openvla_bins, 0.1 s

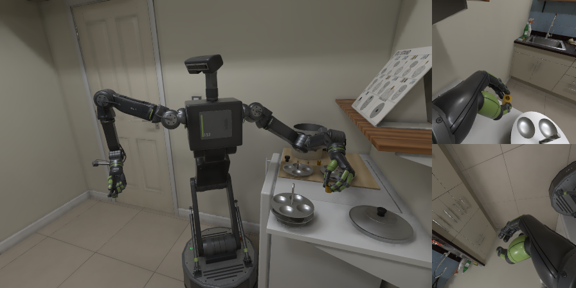R -483 218 994, 26 29 -92, 6 95 31, 17, tips 14 31 124, 24 63 125, 6 63 125, -10 41 66, -21 39 60. L 414 153 786, -55 83 -5, -41 -22 88, 15, tips 14 -31 124, 24 -61 126, 6 -60 125, -10 -43 56, -22 -42 51. Base. Camera 1450, -4 -94 -34

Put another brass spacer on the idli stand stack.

128 128 128 128 128 128 45 128 128 128 128 128 128 128 128 128 128 128 128 128 128 128 113 121 136 132 142 137 1 128 128 128 128 128 128 128 128 128 128 128 128 128 128 128 128 128 128
